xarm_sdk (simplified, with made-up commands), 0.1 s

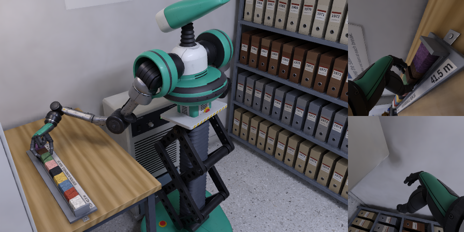R 475 -401 111, 3 -72 -69, 99 -7 11, 68, tips 15 5 125, 24 88 126, 7 88 125, -10 40 66, -21 39 60. L 393 574 48, -58 23 -78, -18 -97 -15, 40, tips 16 -18 124, 24 -75 126, 6 -72 125, -10 -43 56, -22 -42 51. Base. Camera -837 1028 924, 58 -64 -51, -74 -67 -1
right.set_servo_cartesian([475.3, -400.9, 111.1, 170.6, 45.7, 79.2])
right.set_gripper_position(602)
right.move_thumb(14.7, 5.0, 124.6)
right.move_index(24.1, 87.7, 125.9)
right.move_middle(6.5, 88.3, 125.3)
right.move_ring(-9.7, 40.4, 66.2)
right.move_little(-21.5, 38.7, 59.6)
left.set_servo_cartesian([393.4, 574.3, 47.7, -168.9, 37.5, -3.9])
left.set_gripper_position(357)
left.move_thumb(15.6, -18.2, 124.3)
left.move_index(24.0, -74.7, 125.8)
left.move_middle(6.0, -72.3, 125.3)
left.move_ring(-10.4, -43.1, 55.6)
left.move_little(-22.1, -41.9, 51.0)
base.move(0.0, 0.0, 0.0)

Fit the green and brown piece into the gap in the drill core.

right.set_servo_cartesian([475.1, -401.1, 111.1, 170.5, 45.7, 79.2])
right.set_gripper_position(604)
right.move_thumb(14.8, 5.1, 124.6)
right.move_index(24.1, 87.8, 125.9)
right.move_middle(6.5, 88.5, 125.3)
right.move_ring(-9.7, 40.5, 65.8)
right.move_little(-21.3, 38.7, 59.7)
left.set_servo_cartesian([393.7, 573.3, 42.4, -168.9, 37.5, -3.8])
left.set_gripper_position(224)
left.move_thumb(17.0, -41.3, 119.2)
left.move_index(22.4, -60.9, 122.9)
left.move_middle(5.9, -62.4, 122.2)
left.move_ring(-10.6, -43.5, 55.4)
left.move_little(-21.6, -41.9, 51.0)
base.move(0.0, -0.1, 0.0)
